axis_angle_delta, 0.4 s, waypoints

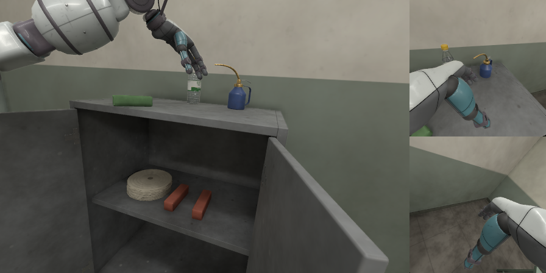R 772 20 1208, 0 0 -100, 100 0 0, 119, tips 21 -14 152, 30 130 154, 6 130 155. L 543 742 1035, 45 -30 -84, -55 -84 0, 107, tips 21 6 153, 30 -122 154, 6 -121 154. Camera 409 96 986, 26 93 -26, 97 -25 7

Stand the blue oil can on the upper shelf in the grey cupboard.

right position: 0.0 0.0 0.0
left position: 6.2 4.6 -2.8; rotation: -0.18 -0.51 0.84 25.7; gripper: 10.7; thumb: 0.0 0.0 -0.1; index: 0.0 0.0 0.0; middle: 0.0 0.0 0.0
